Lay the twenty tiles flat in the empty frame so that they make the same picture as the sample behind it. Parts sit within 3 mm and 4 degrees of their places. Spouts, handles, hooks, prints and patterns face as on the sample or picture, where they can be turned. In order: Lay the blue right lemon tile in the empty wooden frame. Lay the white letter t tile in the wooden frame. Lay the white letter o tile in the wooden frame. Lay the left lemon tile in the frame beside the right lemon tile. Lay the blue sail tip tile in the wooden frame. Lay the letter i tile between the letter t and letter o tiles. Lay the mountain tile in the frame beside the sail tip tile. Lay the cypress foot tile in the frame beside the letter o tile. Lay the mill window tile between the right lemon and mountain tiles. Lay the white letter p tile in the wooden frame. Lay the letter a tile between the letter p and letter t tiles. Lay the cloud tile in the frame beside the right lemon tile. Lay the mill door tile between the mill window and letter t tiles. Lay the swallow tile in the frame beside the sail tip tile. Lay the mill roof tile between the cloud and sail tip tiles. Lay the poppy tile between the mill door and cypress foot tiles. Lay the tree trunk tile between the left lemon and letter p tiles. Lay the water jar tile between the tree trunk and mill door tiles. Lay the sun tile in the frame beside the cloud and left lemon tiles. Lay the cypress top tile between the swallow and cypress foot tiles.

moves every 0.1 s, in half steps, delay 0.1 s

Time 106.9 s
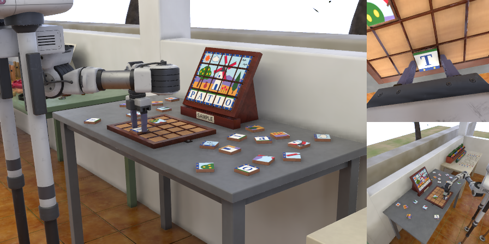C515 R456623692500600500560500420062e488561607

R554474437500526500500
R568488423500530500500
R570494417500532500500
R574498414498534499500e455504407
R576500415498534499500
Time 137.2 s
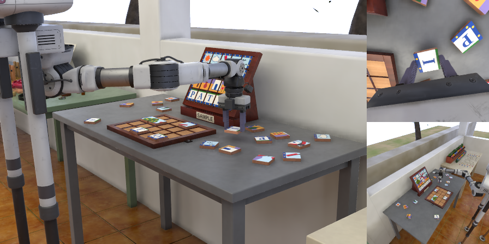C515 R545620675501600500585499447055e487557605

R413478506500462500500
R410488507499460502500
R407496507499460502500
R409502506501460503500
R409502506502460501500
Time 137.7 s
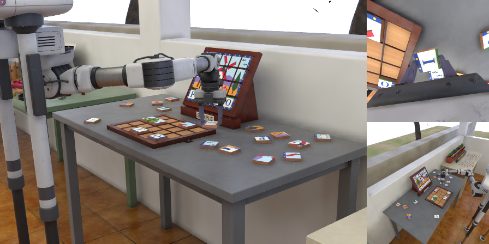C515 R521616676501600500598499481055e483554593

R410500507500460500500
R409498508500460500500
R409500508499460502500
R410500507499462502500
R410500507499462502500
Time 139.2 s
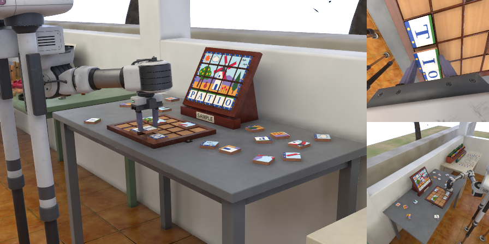C515 R466620679501600501580499560055e482555590

hold
R500500500
R500512500
R500524500
R502524501
R500518500500500500510
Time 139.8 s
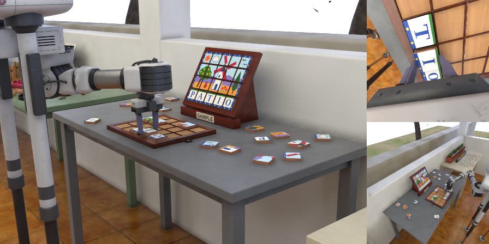C515 R466624680500600501580499560055e483557590

R500510500500500500506
hold
hold
hold
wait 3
R505478496500496500500
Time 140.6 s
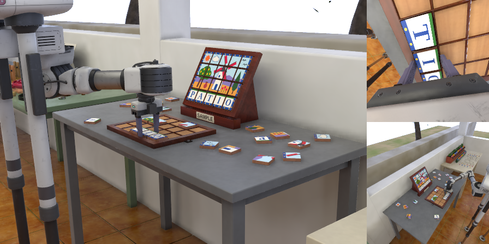C515 R466625680500600501580499560061e483558590

R511460490500492500504
R529460473500480500500
R546476458500470500500
R556488450500464500500
R556494450500462500500
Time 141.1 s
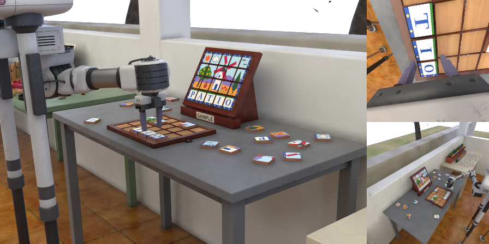C515 R473618674500600501569499572065e478554581

R556498450497462501500
R556500450498462499500
R556502450500462500500e472510458
R553506451500464500500e474518462
R548510455500468500500e477512469
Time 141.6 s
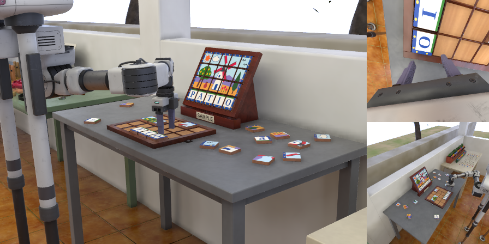C515 R487618661500600501541499591065e471556570

R540514464498472499500e486508481
R524512477498484499500
R510504492500494500500
hold
hold
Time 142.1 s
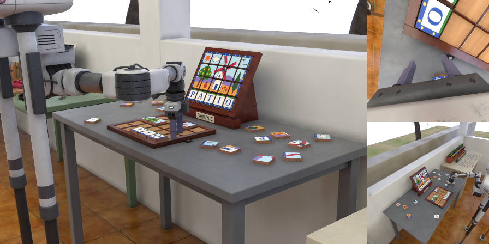C515 R494620655500600501526499596065e469558567

hold
hold
B502498498
B509492492
B520484484
B532476476
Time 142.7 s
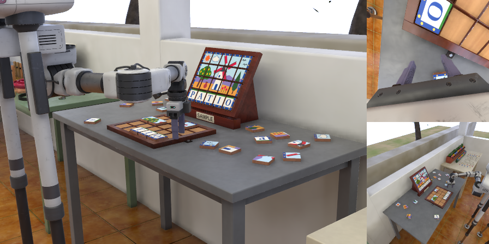C515 R499620651500600501528499596065e473558564

B541469469
B547463463
B551459460
B552458459
B550460460
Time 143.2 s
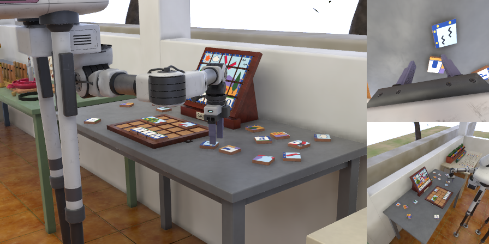C515 R537620631500600501541499591065e499558548

B546463463
B540468468
B532475475
B521484483
B510493492
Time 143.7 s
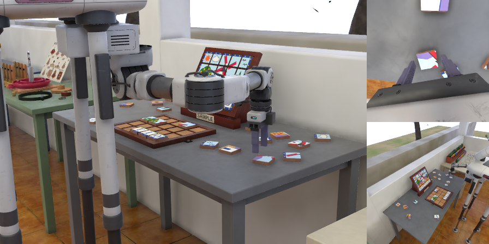C515 R564620611500600501549499587065e516558533

hold
hold
hold
hold
hold
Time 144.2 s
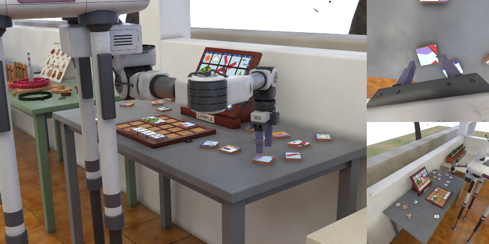C515 R565620610500600501550499587065e518558531

hold
R500522500
R500544500500502500500
R500540500
R500522500
R500512500
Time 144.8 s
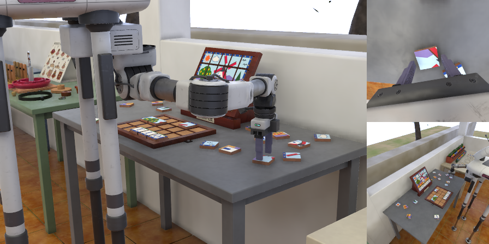C515 R565627610500600501551499586065e519561531

R500514500
hold
hold
hold
R500500500500500500486
hold
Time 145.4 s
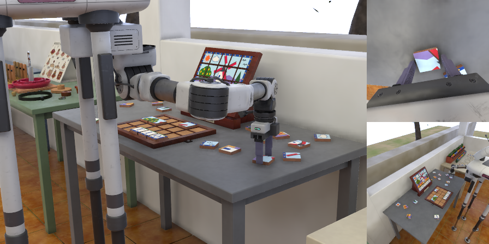C515 R565629610500600501551499586065e519562531

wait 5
R500500500500500500495
hold
hold
R500476500
R497452505500498500500
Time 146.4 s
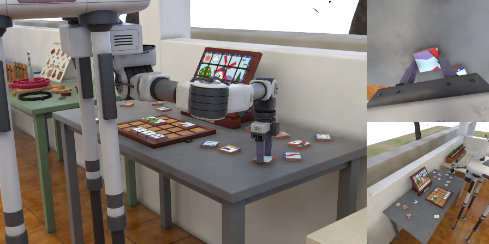C515 R565629610500600501551499586055e519561531

R478440526500490500500
R457446553500480500500
R441464574500472500500
R433480583500468500500
R430492588500466500500e554502549
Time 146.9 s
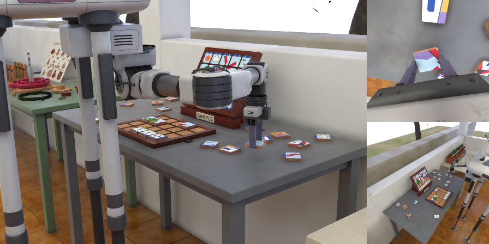C515 R558617619500600501540499592055e523555534

R428498590500466500500
R427500589502466501500
R427500589502468501500
R427500589500468500500
R428500590499466502500
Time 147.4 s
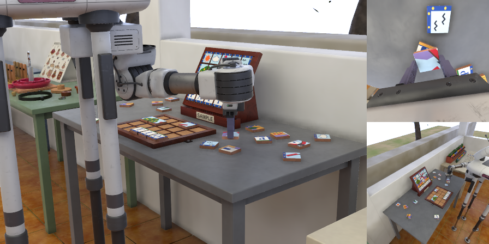C515 R539616641500600501512499599055e537555550

R428500590499466502500
R428498590502466501500
R427498589502466501500
R428498590502466501500
R428500590500468500500e529506633
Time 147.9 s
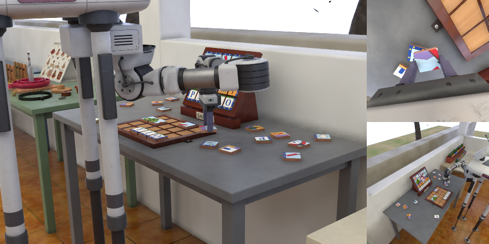C515 R518616666499600500479500598055e554554585

R428500590500468500500
R427500589502466501500
R430500588502466501500
R433506583502468501500
R440510575500472500500
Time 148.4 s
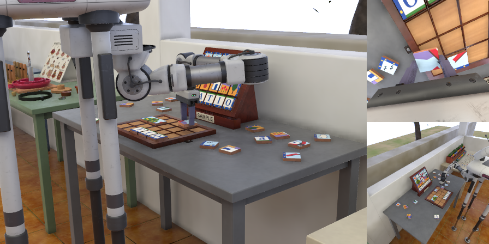C515 R500616688499600500451499587055e555555619

R454518556501480498500
R470520536501486498500
R486514517
hold
R500500500
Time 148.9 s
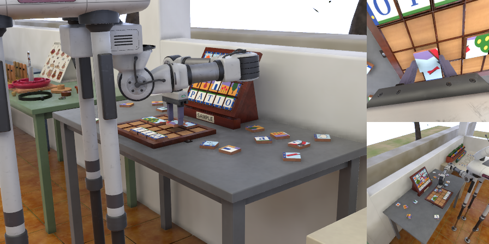C515 R491620699500600500439500580055e552556631

hold
R500502500
R498512499
R498522496
R499524497
R500518500502500501510
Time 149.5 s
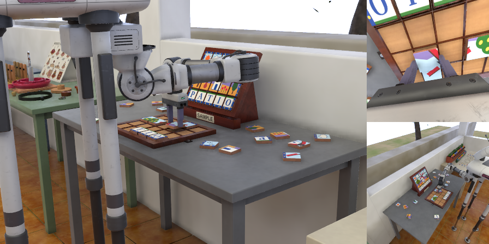C515 R491623699500600500440500580055e552558631

R500510500502500501506
hold
hold
hold
hold
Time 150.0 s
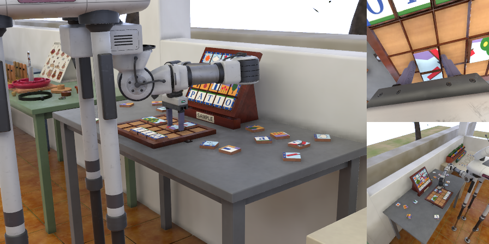C515 R491625699499600501440499580061e552559631

hold
hold
R503478495
R511460486500500500504
R534460465500502500500
R556476446497506501500e519494415
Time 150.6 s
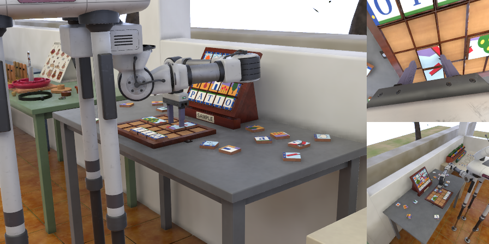C515 R492620697499600501440499580061e552556629

R576488437497508501500
R587494442500508500500
R598498454500506500500
R605500470500506500500
R607502488498508499500
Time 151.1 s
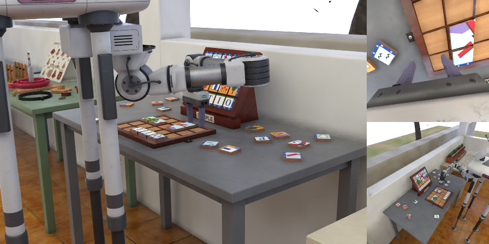C515 R517618683499600501445499584065e556556600

R608500502498508499500
R607500514500508500500
R605500525500508500500
R603500535500508500500
R600500545499506497500
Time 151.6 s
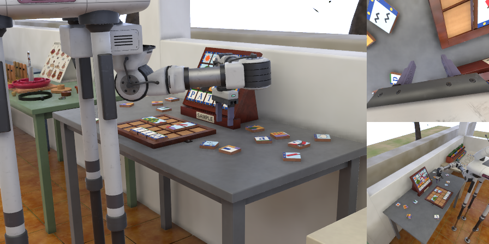C515 R541618686498600500450499587065e555556595

R596502550501508498500
R591504554501508498500
R584514554500506500500
R574524552501506498500
R552530538
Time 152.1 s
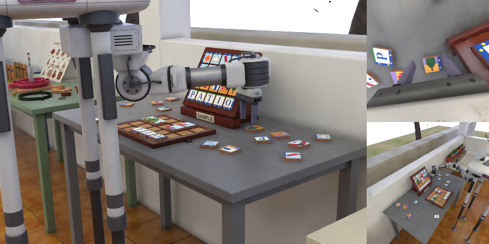C515 R566620700498600500456499590065e556558610

R530530524
R511520512
hold
hold
R500500500
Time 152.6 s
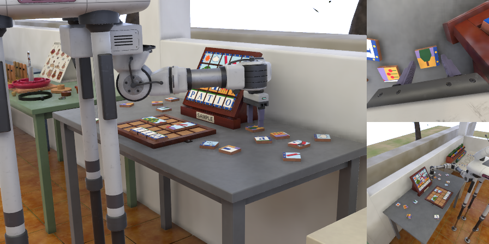C515 R570625703499600501457499590065e556560613

R500502500
R500512500500502500500
R500520500
R500522500
R499516502
hold
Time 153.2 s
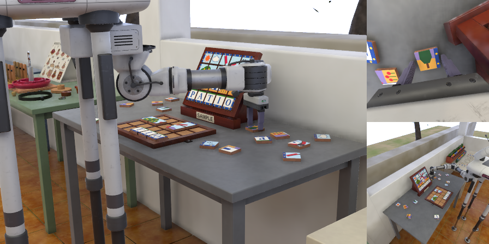C515 R570628703499600501458499591065e556562613

R500502500
hold
R500500500500500500486
hold
hold
hold
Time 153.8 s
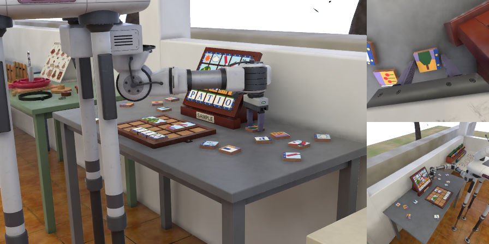C515 R570629703499600501458499591064e556562613

hold
hold
R500500500500500500495
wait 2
R500476500
R495452497500504500500e501484498
R477442488500518500500
R453450477500530500500
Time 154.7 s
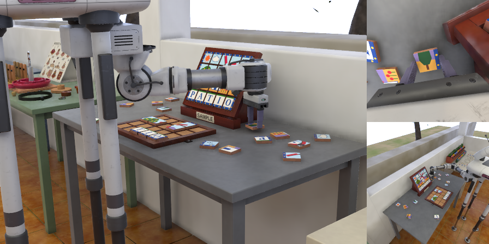C515 R569623703499600501460499592055e556560612

R442464472500538500500
R438478470499540502500
R439490473499540502500
R439496473499540502500
R438498475500540500500
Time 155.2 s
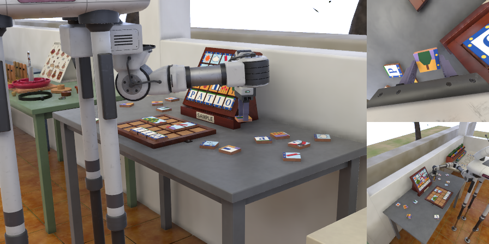C515 R556616697500600501489499599055e556556605

R436498473500542500500
R436500473500540500500
R438500475499540502500
R439500477499540502500
R437498479500542500500
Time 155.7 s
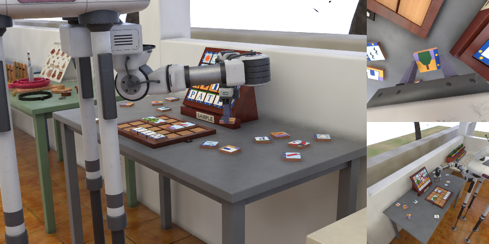C515 R539616689500600501528499596055e556554599

R436498478500540500500
R436500478502540501500
R437500479502540501500
R436500481500542500500
R435500482499540502500
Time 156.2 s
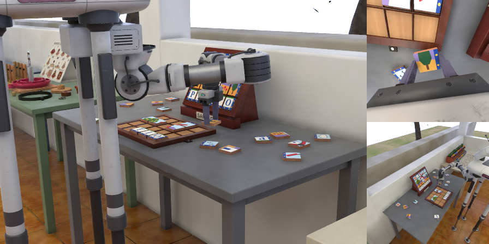C515 R523616684500600501560499580055e555551598

R435500482499540502500
R437498483500540500500
R436498485500540500500e500500526
R434500489500540500500e501500532
R434502489502542501500
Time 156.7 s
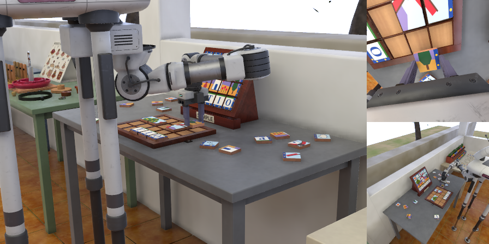C515 R506616679501600501584499554055e555550604

R434506489500542500500
R435510490500540500500
R440518493499534502500
R453522496501534503500
R472514499502552501500
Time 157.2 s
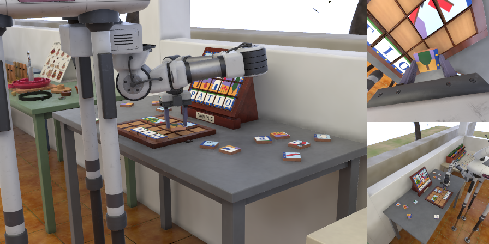C515 R491618677501600500597499526055e555549613

R488506500500572500500
R498500499500582500500
R501500498500586500500
R503498499500586500500
R500498500500584500500
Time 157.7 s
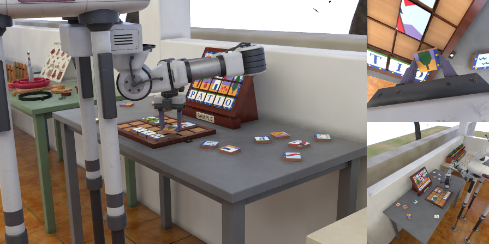C515 R488620676501600500591499459055e554549616

R500498500500574500500
R500500500500560500500
R500500500500536500500
hold
hold
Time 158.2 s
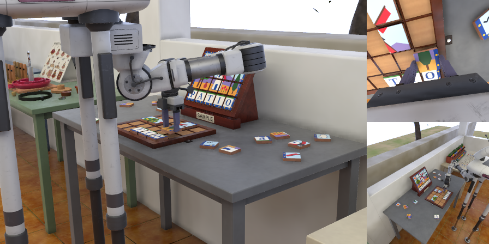C515 R488620676501600499561499421055e554547617

hold
R499512502
R497524501
R497526501
R500518500500500500510
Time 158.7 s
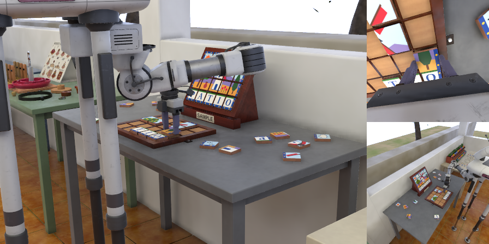C515 R487624677501600499561499420055e554549618

R500508500500500500507
R500502500e501510498
hold
hold
hold
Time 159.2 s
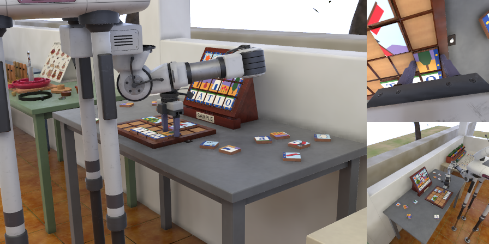C515 R487625676501600499561499420062e554551618

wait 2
R507480497
R519462496500500500503
R549460486
R580474480500498500500
R600488474
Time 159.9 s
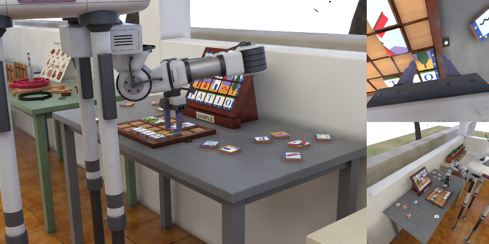C515 R494619675501600500561499420065e555547606

R608496472
R611498471
R611498471
R611500471500498500500
R611500471
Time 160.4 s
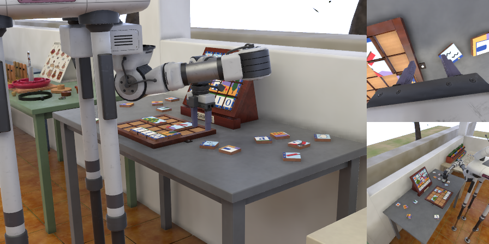C515 R519618669500600500561500421065e553548585

R611500471
R610500473499498497500
R610500473e488510466
R610500473
R611500471500500500500
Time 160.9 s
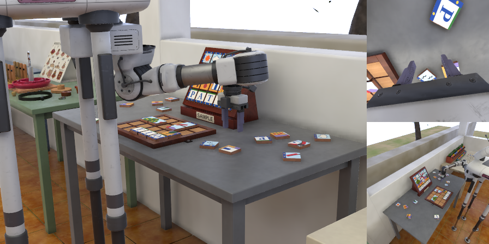C515 R550618661501600500563499422065e548550570

R611500471500498500500
R611500471
R610500473
R608502472
R608504472498498499500
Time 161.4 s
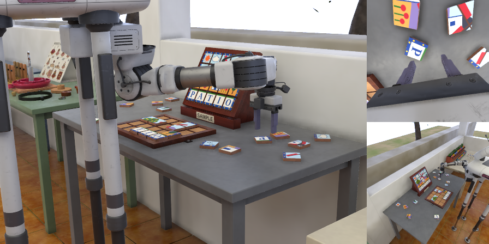C515 R576618655500600500563500423065e548551568

R602514475
R589522479
R564530486501500498500
R539532491
R517522496
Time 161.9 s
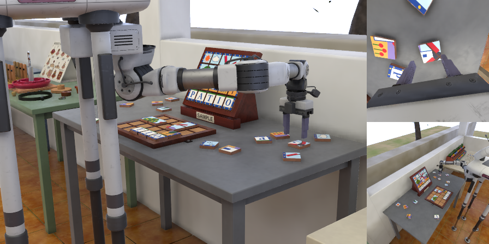C515 R600623649500600500564500423065e550556573

R506508499
hold
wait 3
R499500502
hold
hold
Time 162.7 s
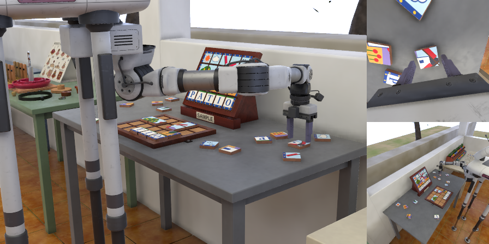C515 R602625648501600500564499423065e550556574

hold
R500510500
R500520500500498500500
R500522500
R500516500
hold
